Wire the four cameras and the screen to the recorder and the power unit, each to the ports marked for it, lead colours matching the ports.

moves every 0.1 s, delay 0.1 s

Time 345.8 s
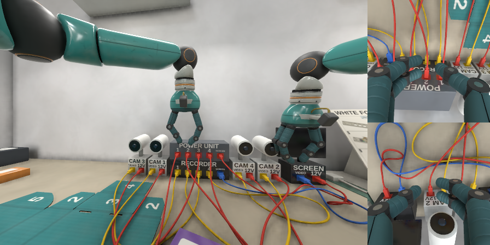C501 R581520331501599515401500510021t500480645i512519647m488519646e623465261 L504508341501599515400500510020t500519645i512482646m488482646e437458298 E507500

R497464470494500500500 L496479468494500500500
R496466469494500501500 L496480467494500501500
R496465469494500501500 L497480467494500501500e493487496
R497466470494500501500 L497481468494500501500
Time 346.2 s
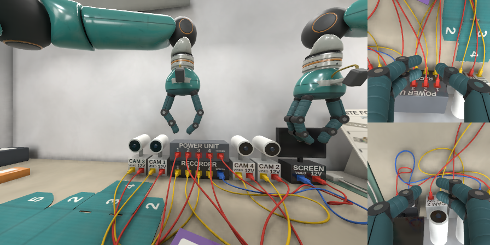C501 R580504317501600507401500510021t500480646i512519647m488519646e625458255 L503499326501600507400500510020t500519645i512482646m488482646e433453296 E507500

R497472475495500501500 L497485473495500501500
R497479482496500500500 L497489481496500501500
R499490490 L499495490
L500498497
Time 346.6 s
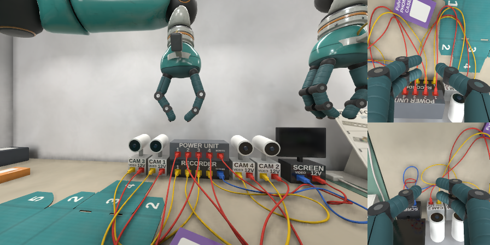C501 R578493308500600500401500510021t500480646i512519647m488519646e626454253 L502493315499600501400499510020t500519645i512482646m488482646e431450296 E507500

hold
R500500501
hold
hold
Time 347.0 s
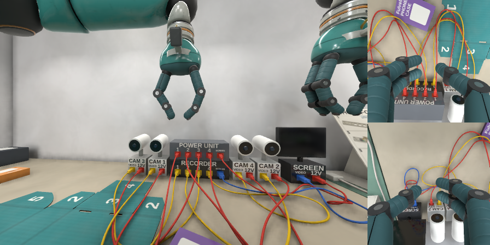C501 R579493307500600500401500510021t500480646i512519647m488519646e626454253 L502493315499600500400499510020t500519645i512482646m488482646e431450295 E507500

hold
hold
hold
hold
